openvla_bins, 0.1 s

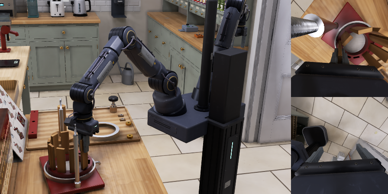R 564 -308 2353, -3 93 36, 73 -22 64, 110. L -233 195 1450, -3 93 36, -86 -20 47, 9. Base. Camera 1704, 3 -93 -36

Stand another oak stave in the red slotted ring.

128 128 128 128 128 128 255 128 130 129 127 128 128 0 128 128 128
